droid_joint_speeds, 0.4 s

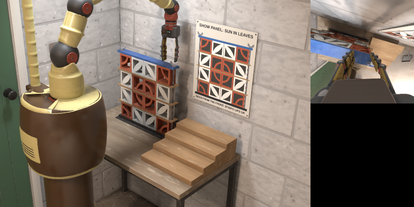R joints -1 25 25 73 0 57 -22, 700 10 484, -1 0 -100, 38 -92 0, 56. Torso joints 410. Base. Camera -917 -1639 1255, 61 67 -41, 74 -67 1

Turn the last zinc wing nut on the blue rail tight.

[0.09, -0.24, 0.10, 0.26, 0.00, -0.13, -0.09, 0.58, 0.000, 0.000, 0.000, 0.000]
